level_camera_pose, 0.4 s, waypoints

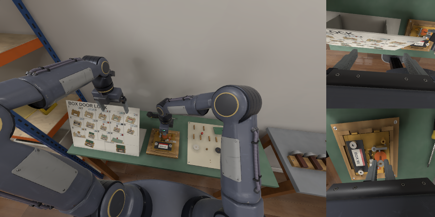R 12 644 390, 0 100 0, 15 0 99, 15. L -233 438 390, 0 100 0, 99 0 -14, 110. Base. Camera 1590, 0 74 67, 100 0 0
R503661348500600500515500599015 L442610348500600500599500486110 B500500500

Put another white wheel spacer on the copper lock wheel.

R503662348500600500515500599009
